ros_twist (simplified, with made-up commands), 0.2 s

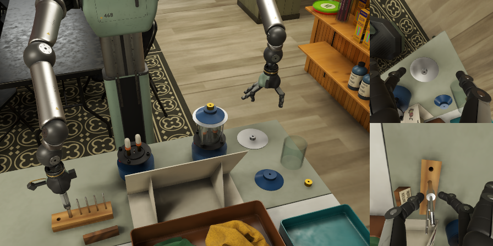R 661 -326 119, -5 -1 -100, -98 -18 5, 29, tips 0 -24 145, 23 102 129, 0 22 147, -23 98 133. L 377 560 159, 1 0 -100, 62 78 1, 106, tips 0 63 145, 23 -102 129, 0 -61 147, -23 -101 131. Base. Camera 1596 -135 1146, -75 20 -63, 27 96 -2

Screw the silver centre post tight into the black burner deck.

right_twist: {linear: {x: -0.001, y: 0.002, z: -0.018}, angular: {x: 0.00, y: 0.00, z: 0.00}}
right_gripper: {position: 0.029}
right_thumb: {thumb_x: 0.000, thumb_y: 0.000, thumb_z: 0.000}
right_index: {index_x: 0.000, index_y: 0.000, index_z: 0.000}
right_middle: {middle_x: 0.000, middle_y: 0.000, middle_z: 0.000}
right_ring: {ring_x: 0.000, ring_y: 0.000, ring_z: 0.000}
left_twist: {linear: {x: 0.000, y: 0.000, z: 0.000}, angular: {x: 0.00, y: 0.00, z: 0.00}}
left_gripper: {position: 0.106}
left_thumb: {thumb_x: 0.000, thumb_y: 0.000, thumb_z: 0.000}
left_index: {index_x: 0.000, index_y: 0.000, index_z: 0.000}
left_middle: {middle_x: 0.000, middle_y: 0.000, middle_z: 0.000}
left_ring: {ring_x: 0.000, ring_y: 0.000, ring_z: 0.000}
cmd_vel: {linear: {x: 0.000, y: 0.000}, angular: {z: 0.00}}
